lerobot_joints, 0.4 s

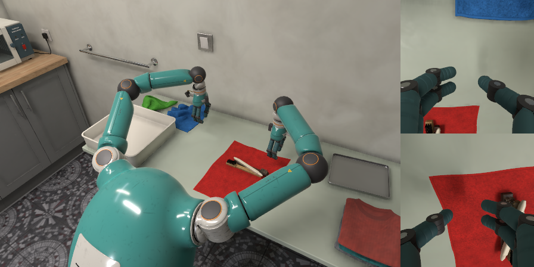R joints 134 70 -85 84 107 -94 -133, 591 -227 75, 0 1 -100, -100 5 0, 37, tips 0 -28 145, 12 26 146, -12 26 146. L joints 149 61 -98 81 -67 89 47, 599 156 118, 7 0 -100, 100 -3 7, 29, tips 0 23 144, 12 -23 145, -12 -23 145. Torso joints 276. Base. Camera -307 -515 899, 63 48 -61, 57 -82 -6
{"right_j1.pos": 134.3, "right_j2.pos": 69.7, "right_j3.pos": -85.1, "right_j4.pos": 84.1, "right_j5.pos": 106.6, "right_j6.pos": -94.4, "right_j7.pos": -132.9, "right_grip.pos": 30, "right_thumb_x.pos": 0.0, "right_thumb_y.pos": -28.1, "right_thumb_z.pos": 145.0, "right_index_x.pos": 11.5, "right_index_y.pos": 26.5, "right_index_z.pos": 146.1, "right_middle_x.pos": -11.5, "right_middle_y.pos": 26.5, "right_middle_z.pos": 146.2, "left_j1.pos": 148.6, "left_j2.pos": 60.8, "left_j3.pos": -98.2, "left_j4.pos": 81.1, "left_j5.pos": -66.6, "left_j6.pos": 89.1, "left_j7.pos": 46.7, "left_grip.pos": 23, "left_thumb_x.pos": 0.0, "left_thumb_y.pos": 23.2, "left_thumb_z.pos": 143.8, "left_index_x.pos": 11.5, "left_index_y.pos": -22.7, "left_index_z.pos": 145.4, "left_middle_x.pos": -11.5, "left_middle_y.pos": -22.7, "left_middle_z.pos": 145.4, "t1.pos": 276.4, "forward.pos": 0.0, "left.pos": 0.0, "turn_left.pos": 0.0}

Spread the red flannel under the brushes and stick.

{"right_j1.pos": 133.6, "right_j2.pos": 68.8, "right_j3.pos": -84.9, "right_j4.pos": 77.6, "right_j5.pos": 105.2, "right_j6.pos": -95.5, "right_j7.pos": -141.4, "right_grip.pos": 30, "right_thumb_x.pos": 0.0, "right_thumb_y.pos": -27.5, "right_thumb_z.pos": 144.9, "right_index_x.pos": 11.5, "right_index_y.pos": 26.7, "right_index_z.pos": 146.1, "right_middle_x.pos": -11.5, "right_middle_y.pos": 26.7, "right_middle_z.pos": 146.1, "left_j1.pos": 146.8, "left_j2.pos": 42.9, "left_j3.pos": -98.2, "left_j4.pos": 68.0, "left_j5.pos": -63.6, "left_j6.pos": 87.8, "left_j7.pos": 52.4, "left_grip.pos": 30, "left_thumb_x.pos": 0.0, "left_thumb_y.pos": 28.2, "left_thumb_z.pos": 145.3, "left_index_x.pos": 11.5, "left_index_y.pos": -26.7, "left_index_z.pos": 146.6, "left_middle_x.pos": -11.5, "left_middle_y.pos": -26.8, "left_middle_z.pos": 146.6, "t1.pos": 277.1, "forward.pos": 0.0, "left.pos": 0.0, "turn_left.pos": 0.0}
